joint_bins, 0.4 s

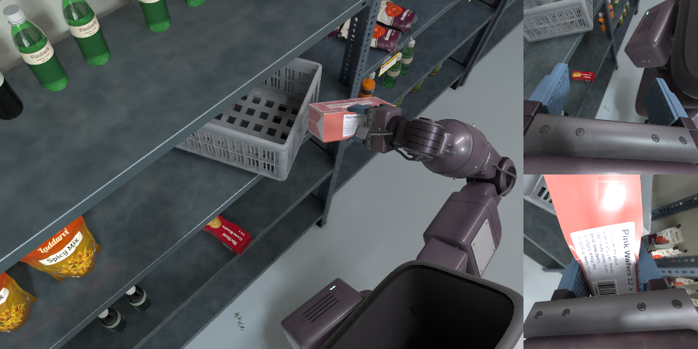R joints 26 87 70 136 -102 87 -24, 577 -394 615, 89 4 -45, 43 -39 81, 52. L joints 48 102 79 139 -40 61 9, 352 180 706, 37 -86 -36, -91 -26 -31, 94. Torso joints 53. Camera 266 185 1415, 39 -35 -86, -69 -72 -2

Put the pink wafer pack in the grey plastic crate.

122 179 95 110 78 95 144 124 128 128 128 128 128 128 128 255 128
